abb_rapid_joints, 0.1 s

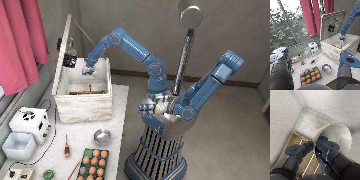R joints 48 37 -18 91 141 -14 -14, 283 -700 239, 5 -43 -90, -98 14 -12, 0, tips 0 -13 116, 15 10 120, -15 9 120. L joints 12 0 -4 138 82 64 -61, 384 93 574, 44 -89 -10, -89 -42 -15, 115, tips 0 72 116, 15 -71 117, -15 -71 117. Torso joints 265. Camera 1001 629 1357, -53 -54 -65, -75 65 7
T_ROB_R: MoveAbsJ [48.1,37.3,-17.6,91.4,140.5,-14.3,-13.9], vmax, fine, tool0;
T_ROB_R: g_MoveTo 0.0;
T_ROB_R: Set_thumb [0.0,-12.6,115.7];
T_ROB_R: Set_index [14.6,10.1,120.5];
T_ROB_R: Set_middle [-15.0,9.2,120.2];
T_ROB_L: MoveAbsJ [11.7,-0.3,-3.9,137.7,82.3,64.0,-61.2], vmax, fine, tool0;
T_ROB_L: g_MoveTo 114.6;
T_ROB_L: Set_thumb [0.0,72.0,115.6];
T_ROB_L: Set_index [15.2,-70.7,117.3];
T_ROB_L: Set_middle [-15.2,-70.7,117.3];
Set_torso [265.1];

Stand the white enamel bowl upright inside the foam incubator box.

T_ROB_R: MoveAbsJ [55.6,42.9,-12.1,85.5,142.8,-17.7,-16.4], vmax, fine, tool0;
T_ROB_R: Set_thumb [0.0,-1.6,108.6];
T_ROB_R: Set_index [19.4,0.2,115.6];
T_ROB_R: Set_middle [-17.4,-3.8,113.5];
T_ROB_L: MoveAbsJ [11.7,-0.3,-3.9,137.8,82.3,64.0,-61.3], vmax, fine, tool0;
